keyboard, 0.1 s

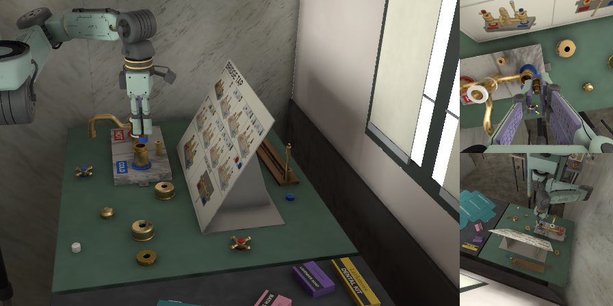R -200 548 1184, 1 100 -1, 3 -1 -100, 11. Base. Camera 1456, 1 46 89, 100 -2 0

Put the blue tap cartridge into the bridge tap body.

> a3 f3 w6 q1 x10
